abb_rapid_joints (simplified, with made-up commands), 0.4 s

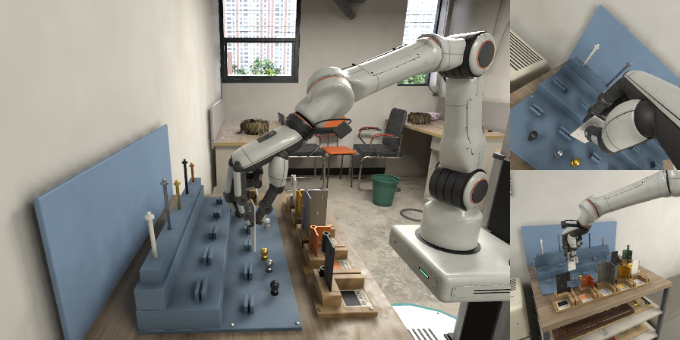R joints -23 6 101 -29 38 17, 658 231 88, 9 1 -100, 99 14 9, 0, tips 21 57 176, 33 75 178, 9 76 177, -14 58 83, -30 58 76. Torso joints 350. Base. Camera 675 801 359, -3 -96 -29, -100 4 0
MoveAbsJ [-22.9,6.4,100.6,-28.6,38.2,16.7], v10, fine, tool0;
g_MoveTo 0.0;
Set_thumb [21.0,56.8,175.5];
Set_index [33.2,75.1,177.8];
Set_middle [8.8,75.8,176.7];
Set_ring [-13.7,58.2,83.5];
Set_little [-30.3,58.2,75.5];
Set_torso [349.9];
Set_base [0.0,0.0,0.0];

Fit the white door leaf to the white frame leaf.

MoveAbsJ [-11.6,-1.8,106.9,2.7,39.6,-29.4], v400, fine, tool0;
Set_thumb [24.1,77.4,167.5];
Set_index [30.9,64.7,173.1];
Set_middle [8.0,66.2,172.1];
Set_ring [-14.8,60.8,79.6];
Set_little [-30.3,59.2,72.5];
